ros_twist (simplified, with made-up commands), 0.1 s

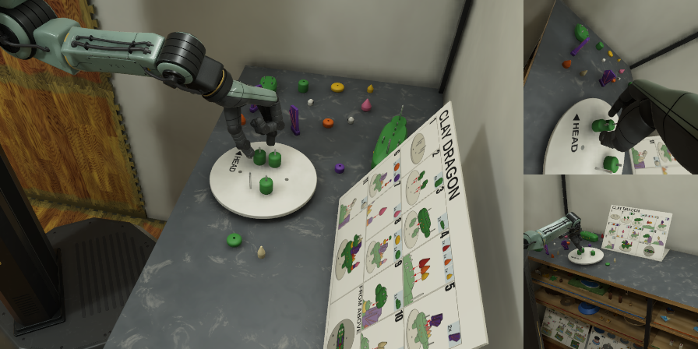R 502 -272 72, 12 -32 -94, 93 36 0, 21, tips 20 28 148, 20 84 150, 8 52 89, -13 49 80. Base. Camera 251 -992 715, 24 68 -69, 94 -34 -1

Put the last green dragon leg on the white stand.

twist: {linear: {x: 0.115, y: 0.131, z: 0.074}, angular: {x: 0.10, y: 0.01, z: 0.03}}
gripper: {position: 0.021}
thumb: {thumb_x: 0.000, thumb_y: 0.000, thumb_z: 0.000}
index: {index_x: 0.000, index_y: 0.000, index_z: 0.000}
middle: {middle_x: 0.000, middle_y: 0.000, middle_z: 0.000}
ring: {ring_x: 0.000, ring_y: 0.000, ring_z: 0.000}
cmd_vel: {linear: {x: 0.000, y: 0.000}, angular: {z: 0.00}}
